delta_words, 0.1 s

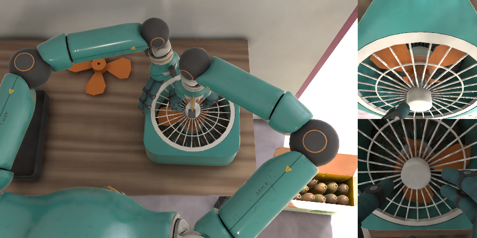R 40 1009 416, 1 100 0, -100 1 2, 56, tips 0 -37 145, 12 36 146, -12 36 146. L -16 1042 475, 17 97 -19, 77 0 64, 126, tips 0 101 126, 12 -102 129, -12 -102 129. Base. Camera 1156, 0 94 35, 100 0 0

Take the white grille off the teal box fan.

R right 3 down 14 near 1 tipaway 0 open 1t500500500i500500500m500500500 L right 3 down 13 away 1 tipaway 0t500500500i500499499m500499499 B500500500
